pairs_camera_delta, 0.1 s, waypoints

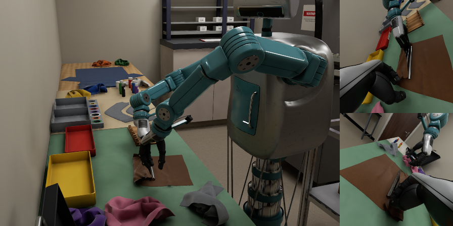R -96 162 1332, 0 97 26, 10 25 -96, 0, tips 14 38 125, 21 51 125, 4 52 125. L -49 172 1118, 11 97 22, 77 5 -64, 30, tips 15 -24 124, 22 -69 125, 4 -70 125. Base. Camera 589, 0 -95 -31

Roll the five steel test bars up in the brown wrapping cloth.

R: position x=+0 y=+2 z=+1 rotation rx=+0.0 ry=+0.0 rz=-0.1 grip=+19 thumb thumb_x=+1 thumb_y=-10 thumb_z=-1 index index_x=+0 index_y=+15 index_z=+0 middle middle_x=+0 middle_y=+14 middle_z=+0 | L: position x=+2 y=-6 z=-5 rotation rx=+0.0 ry=+0.1 rz=-0.2 thumb thumb_x=+0 thumb_y=-1 thumb_z=+0 index index_x=+0 index_y=+0 index_z=+0 | base forward=+0 left=+0 turn_left=+0.0
